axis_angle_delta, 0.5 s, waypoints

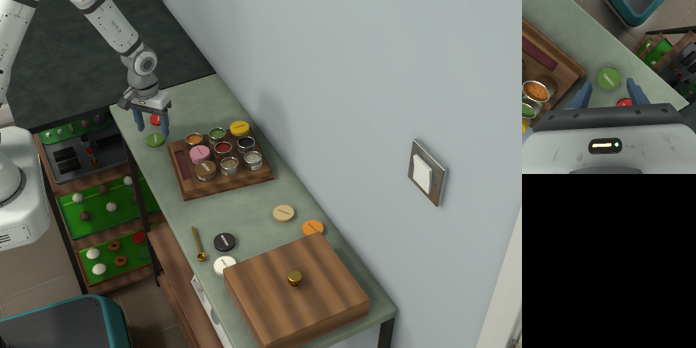R 469 150 45, 1 0 -100, -74 67 0, 64. Base. Camera 319 -1281 1186, 22 70 -68, 94 -33 -4

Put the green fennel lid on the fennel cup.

position: 0.0 0.1 -3.0; rotation: 0.94 -0.23 -0.25 0.1
